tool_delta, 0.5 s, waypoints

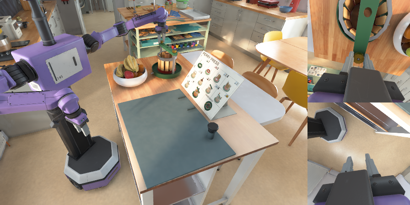R -350 641 566, 4 100 7, 86 0 -51, 38. L 58 533 1459, 0 100 -1, -90 -1 -43, 30. Base. Camera 1674, -1 64 77, 100 1 0

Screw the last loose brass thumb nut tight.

R500500500 L499500500499499641471
